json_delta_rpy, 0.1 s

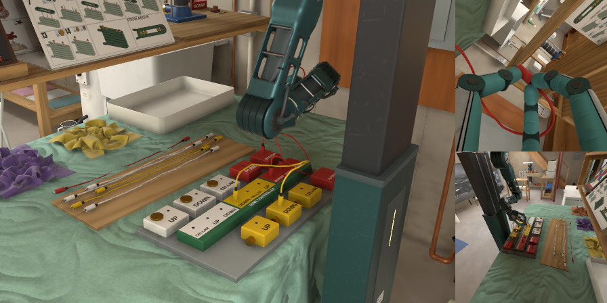R 272 -196 1091, 90 -43 -8, 14 12 98, 12, tips 0 -23 153, 8 5 149, -8 5 149. Base. Camera -465 1075 1549, 53 -74 -42, -81 -59 2

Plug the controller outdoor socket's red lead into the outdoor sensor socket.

{"arm": {"position": {"x": -9.2, "y": -7.4, "z": -2.3}, "rotation": {"roll": -3.5, "pitch": 4.8, "yaw": 1.1}, "grip": 0.00}}
